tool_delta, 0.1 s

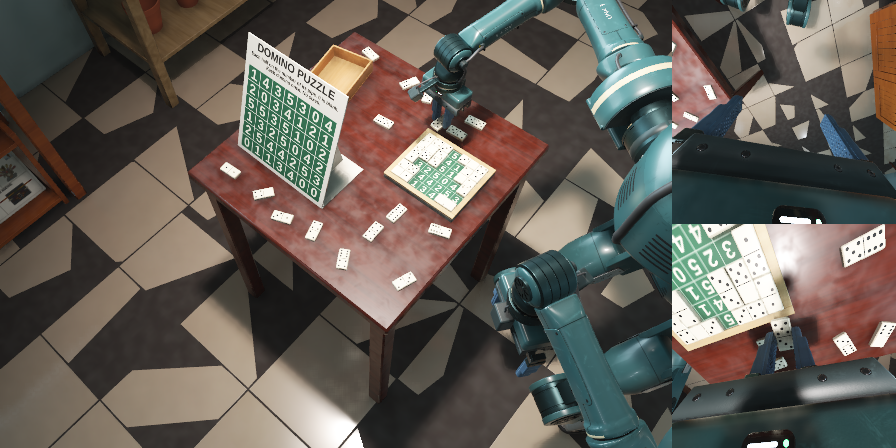R 203 1104 924, 0 100 1, -66 0 75, 23. L 239 920 325, 0 100 0, 18 0 -98, 110. Base. Camera 1879, -4 86 50, 100 4 0

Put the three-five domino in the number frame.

R533457495501500546490 L500500500 B500500500
